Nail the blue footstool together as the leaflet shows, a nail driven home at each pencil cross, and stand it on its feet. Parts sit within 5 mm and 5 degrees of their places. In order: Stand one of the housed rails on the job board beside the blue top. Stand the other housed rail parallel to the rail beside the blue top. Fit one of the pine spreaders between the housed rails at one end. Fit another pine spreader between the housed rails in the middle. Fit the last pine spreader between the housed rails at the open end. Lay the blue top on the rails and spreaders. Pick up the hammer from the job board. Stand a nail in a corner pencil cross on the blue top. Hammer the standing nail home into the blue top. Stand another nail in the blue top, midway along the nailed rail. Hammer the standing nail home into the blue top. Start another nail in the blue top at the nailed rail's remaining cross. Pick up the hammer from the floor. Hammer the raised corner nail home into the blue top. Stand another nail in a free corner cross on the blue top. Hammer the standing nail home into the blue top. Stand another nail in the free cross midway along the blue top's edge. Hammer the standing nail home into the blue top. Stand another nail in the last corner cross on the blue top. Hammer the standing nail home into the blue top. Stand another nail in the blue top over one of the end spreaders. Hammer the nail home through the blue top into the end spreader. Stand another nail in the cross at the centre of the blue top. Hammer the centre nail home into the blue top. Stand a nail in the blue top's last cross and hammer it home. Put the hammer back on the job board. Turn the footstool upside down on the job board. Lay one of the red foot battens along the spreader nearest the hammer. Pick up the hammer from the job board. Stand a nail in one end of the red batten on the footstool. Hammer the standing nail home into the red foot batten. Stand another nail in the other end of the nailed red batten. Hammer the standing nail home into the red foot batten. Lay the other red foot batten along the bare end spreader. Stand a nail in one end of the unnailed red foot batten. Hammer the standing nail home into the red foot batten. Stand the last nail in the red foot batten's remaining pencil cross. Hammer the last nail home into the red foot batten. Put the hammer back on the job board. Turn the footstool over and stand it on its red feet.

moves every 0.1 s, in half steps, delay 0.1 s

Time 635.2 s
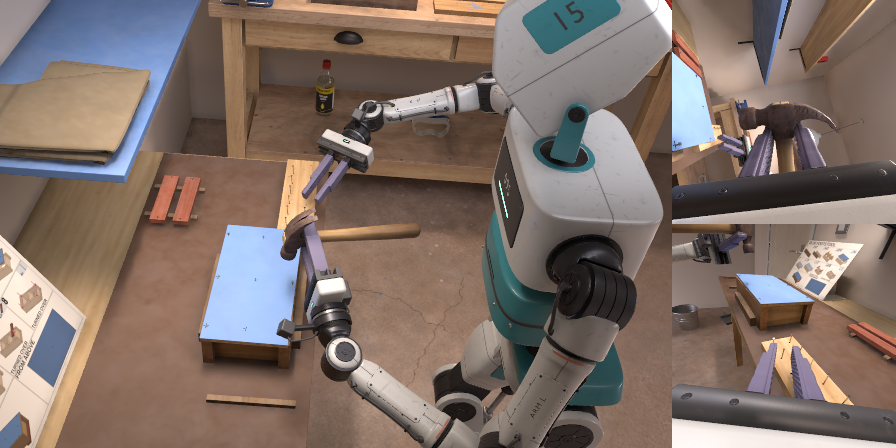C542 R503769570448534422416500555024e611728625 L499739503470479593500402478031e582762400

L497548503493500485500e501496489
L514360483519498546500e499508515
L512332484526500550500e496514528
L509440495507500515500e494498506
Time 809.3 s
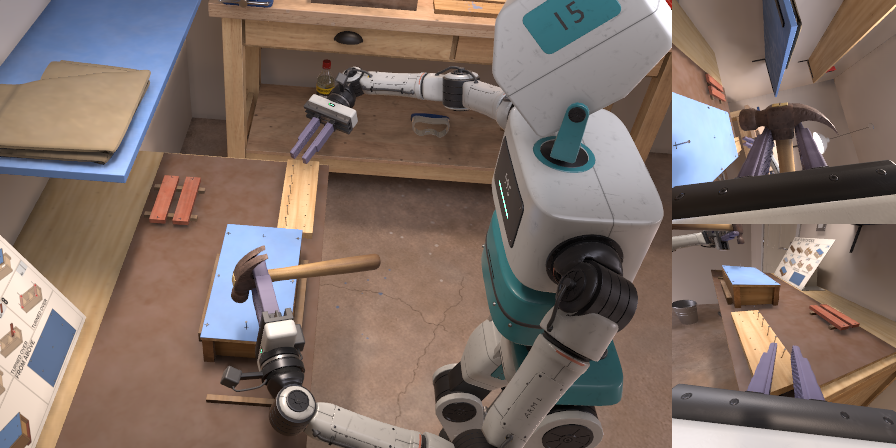C542 R495770609449535421416500554024e589725622 L479723472473475593513404477032e571756399

L486642515480500458500e514500485
L483732524466500431500e511496482
L497550503493500485500e505502494
L516358484517498547500e494502508
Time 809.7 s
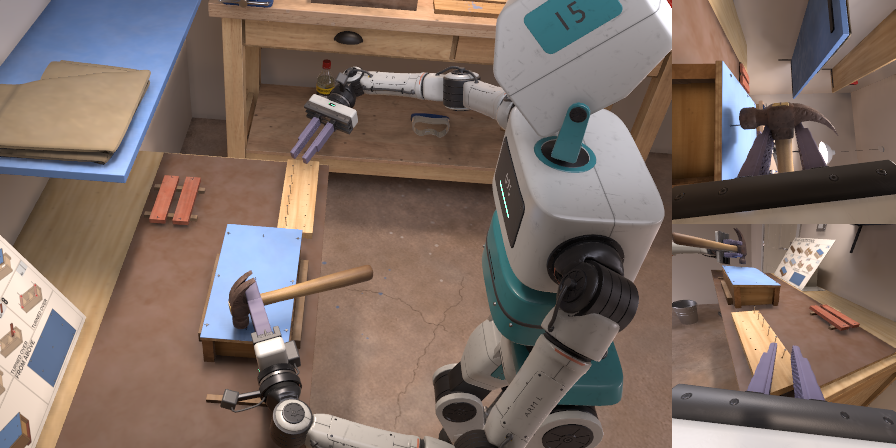C542 R495769609449535421416500554024e589725622 L478744474469491595492401488032e572756397

L512332479526500550500e490502514
L511440494507502515500e492496502
L490636516483500459500e513502489
L478732524467498431500e511500488
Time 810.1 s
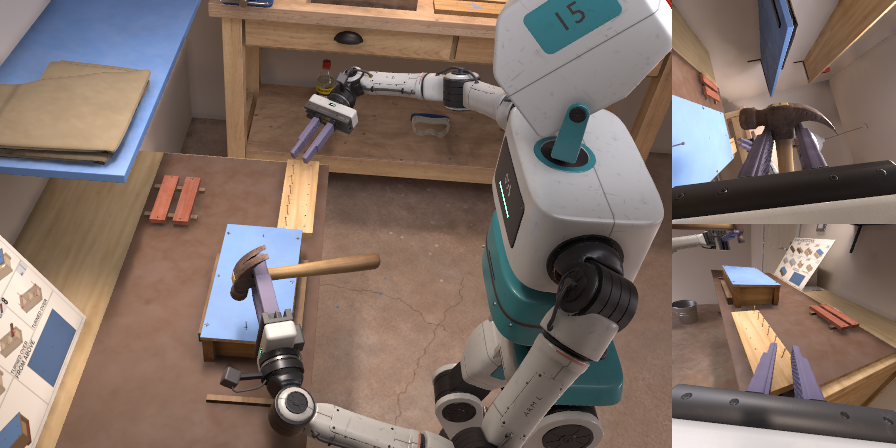C542 R495770609449535421416500554024e589725622 L478736473470484594500401484032e572756398

L497548503496500487500e506502498
L515358483517498547500e494502508
L513332481526500550500e488502514
L509438495507502517500
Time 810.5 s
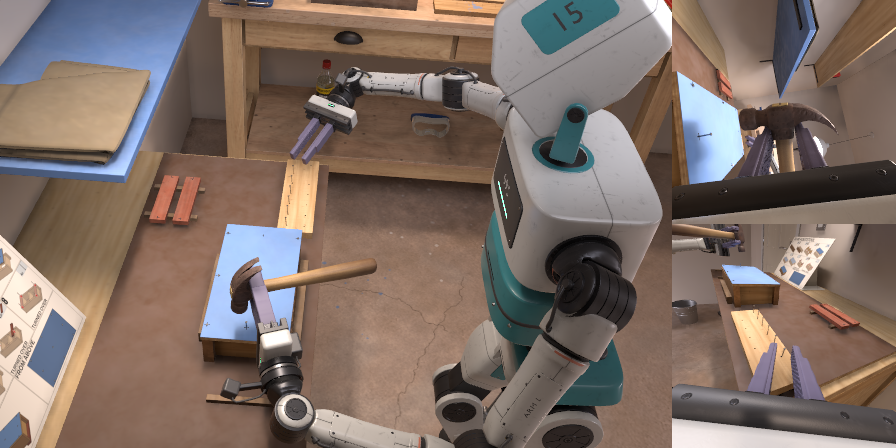C542 R495770609449535421416500554024e589725622 L479725472473476593512403478032e571756399

L490634516481500460500
L480732523467500431500
L497548503496500487500e505502496
L516358484519498546500e495500504
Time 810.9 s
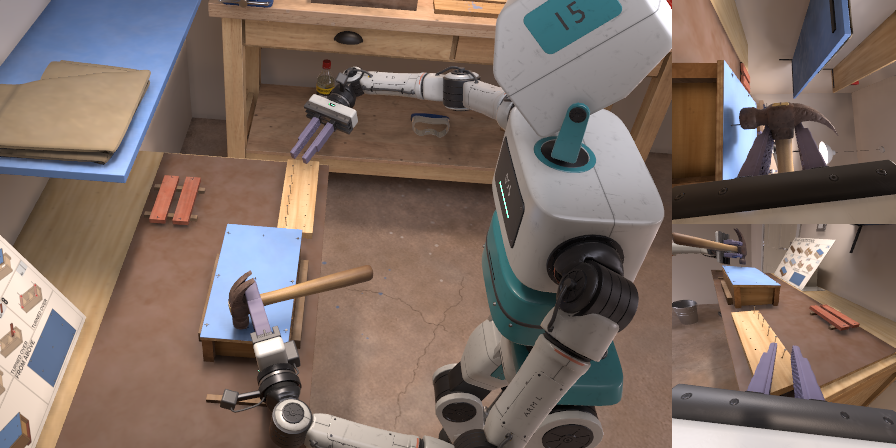C542 R495769609449535421416500554024e589725622 L478745474470491595491401488032e572756398

L513330481526500550500
L510438493507500517500
L490634514482500462500
L480732523467500431500
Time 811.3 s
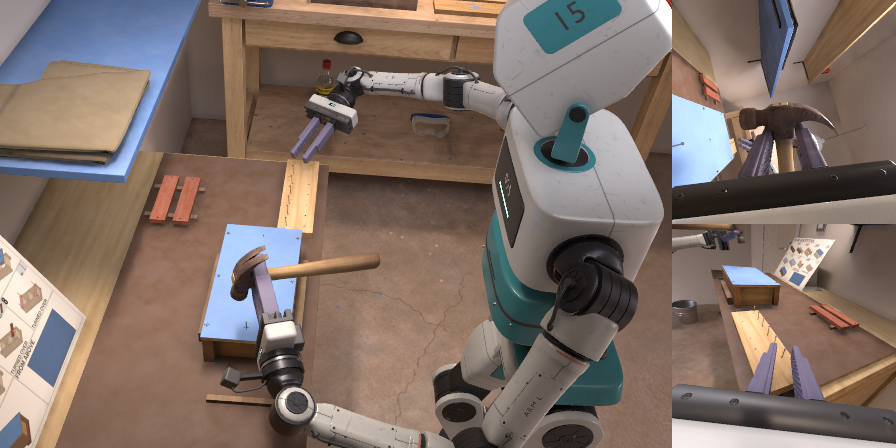C542 R495770609449535421416500554024e589725622 L478736473470485594500401484032e572756398

L497548503496500487500e505500494
L516356484517498547500e495500504
L513330481526500550500e489502512
L509438495507502517500
